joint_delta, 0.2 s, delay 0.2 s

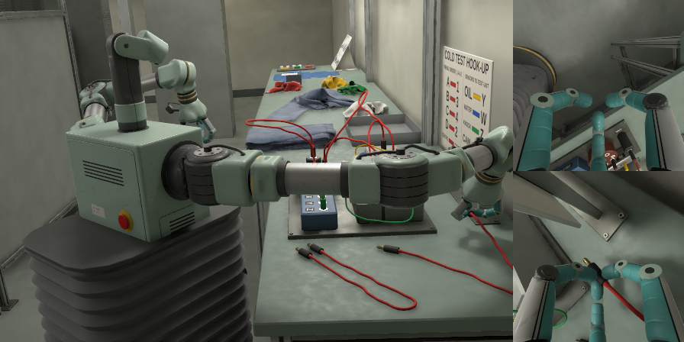R joints 93 72 -94 61 146 -83 143, 552 -541 52, 42 41 -81, -58 -57 -58, 11, tips 0 -12 130, 13 6 132, -13 6 132. L joints 109 57 -87 116 134 -119 -41, 473 291 151, 25 4 -97, 74 63 22, 22, tips 0 19 133, 17 -9 133, -16 -10 133. Torso joints 236. Base. Camera -647 -985 561, 70 65 -29, 66 -75 -8

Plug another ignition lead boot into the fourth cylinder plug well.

R567512495541505307532489t500502499i486496490m514498491 L499500500499500500499501i500500500m499500500 B500500500
